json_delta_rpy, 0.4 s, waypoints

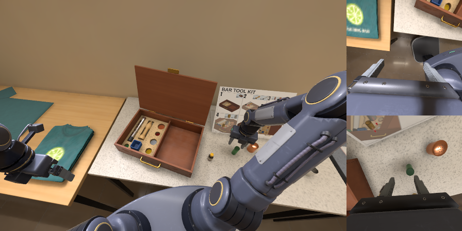R 303 -430 109, 0 0 -100, -60 -80 0, 53. L 271 329 302, 0 0 -100, -34 -94 0, 110. Base. Head -14 50. Camera 46 -19 765, 62 -15 -77, -24 -97 0

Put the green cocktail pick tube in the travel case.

{"right": {"position": {"x": -6.8, "y": -21.0, "z": -2.8}, "rotation": {"roll": -0.3, "pitch": 0.1, "yaw": 0.1}}, "left": {"position": {"x": 0.1, "y": 0.1, "z": -0.1}}, "base": {"forward": 0.3, "left": 0.1, "turn_left": 0.0}}
